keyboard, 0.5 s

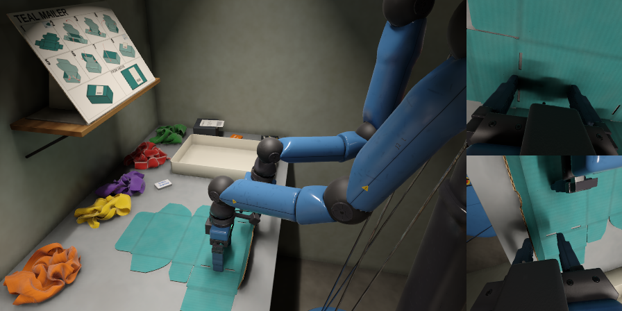R 61 652 824, -21 98 4, -96 -21 19, 45. L -25 713 701, -1 100 0, 20 0 98, 94. Base. Camera 1548, 0 48 87, 100 -1 0

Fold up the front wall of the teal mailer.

R> a13 f18 w2 k2 l11 x40
